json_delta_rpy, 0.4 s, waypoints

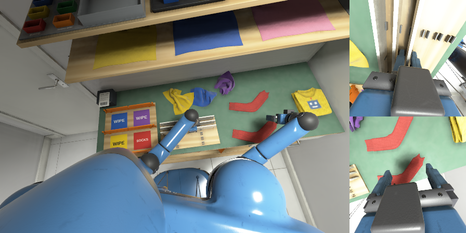R 383 -621 184, 42 -7 -91, -17 -98 0, 94. L 432 -158 39, 0 0 -100, -100 -1 0, 20. Base. Camera 112 -122 1044, 39 6 -92, -10 -99 -11

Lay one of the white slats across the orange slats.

{"right": {"position": {"x": 0.1, "y": 0.0, "z": -0.1}}, "left": {"position": {"x": 0.1, "y": -0.1, "z": -0.3}, "rotation": {"roll": -0.1, "pitch": 0.0, "yaw": 0.0}, "grip": 0.00}, "base": {"forward": 0.1, "left": 0.0, "turn_left": 0.0}}
